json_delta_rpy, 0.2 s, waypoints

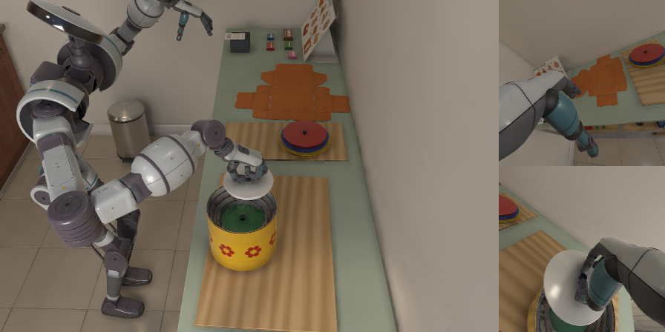R 700 -298 269, 1 -1 -100, 99 10 1, 4, tips 24 40 133, 28 73 135, 9 56 79. L 403 554 370, 0 0 -100, -92 -38 0, 119, tips 21 14 152, 30 -130 154, 6 -130 154. Base. Camera 796 -1473 1373, -6 75 -66, 100 6 -2

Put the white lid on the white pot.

{"right": {"position": {"x": -11.7, "y": -31.1, "z": -6.0}, "rotation": {"roll": -0.5, "pitch": 0.0, "yaw": -1.5}, "grip": 0.00, "thumb": {"thumb_x": 1.8, "thumb_y": 10.3, "thumb_z": -4.9}, "index": {"index_x": 0.6, "index_y": -9.2, "index_z": -5.1}, "middle": {"middle_x": 0.0, "middle_y": 0.1, "middle_z": 0.0}}, "left": {"position": {"x": 0.2, "y": 0.3, "z": 0.1}, "rotation": {"roll": 0.1, "pitch": 0.0, "yaw": 0.0}}}
